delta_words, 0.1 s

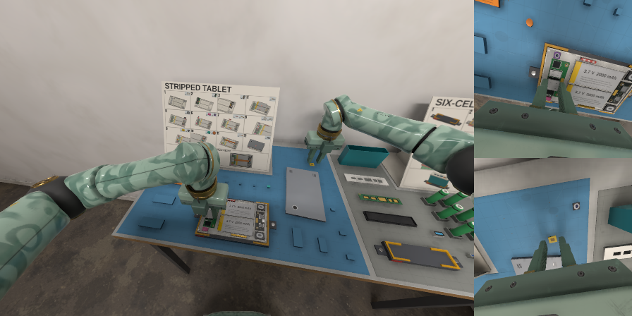R 301 440 430, 1 100 1, 100 -1 -6, 24. L -78 431 210, 0 100 -1, 99 0 -14, 21. Base. Head 0 45. Camera 1291, 0 71 71, 100 0 0

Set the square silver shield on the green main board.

L left 1 down 3 near 1 tipaway 0 close 6 B500500500 E499500
